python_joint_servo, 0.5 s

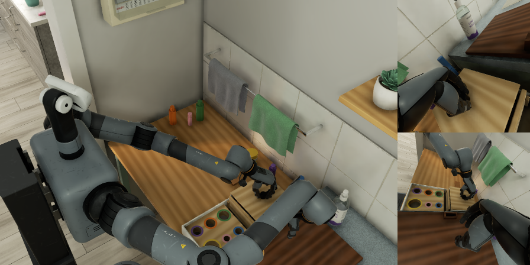R joints 52 92 -50 91 121 -73 -45, 534 -421 256, -19 -8 -98, 53 83 -17, 30, tips 17 23 124, 26 70 125, 6 70 125, -15 70 121. L joints 62 -2 -61 54 32 -53 42, 642 -200 103, -2 -8 -100, -88 48 -1, 15, tips 17 -30 124, 25 -60 125, 6 -62 124, -14 -42 57. Torso joints 663. Base. Camera -88 -843 1354, 40 59 -70, 83 -56 0
right.servo_j([0.906, 1.601, -0.878, 1.593, 2.104, -1.281, -0.784])
right.gripper.move(0.030)
right.move_thumb(0.017, 0.023, 0.124)
right.move_index(0.026, 0.070, 0.125)
right.move_middle(0.006, 0.070, 0.125)
right.move_ring(-0.015, 0.070, 0.121)
left.servo_j([1.075, -0.030, -1.058, 0.944, 0.564, -0.926, 0.737])
left.gripper.move(0.015)
left.move_thumb(0.017, -0.030, 0.124)
left.move_index(0.025, -0.060, 0.125)
left.move_middle(0.006, -0.062, 0.124)
left.move_ring(-0.014, -0.042, 0.057)
torso.move(0.663)
base.move(0.000, 0.000, 0.000)

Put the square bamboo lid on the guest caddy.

left.servo_j([1.073, -0.033, -1.059, 0.938, 0.562, -0.920, 0.736])
left.gripper.move(0.021)
left.move_thumb(0.017, -0.027, 0.124)
left.move_index(0.025, -0.063, 0.125)
left.move_middle(0.006, -0.065, 0.125)
left.move_ring(-0.013, -0.042, 0.057)
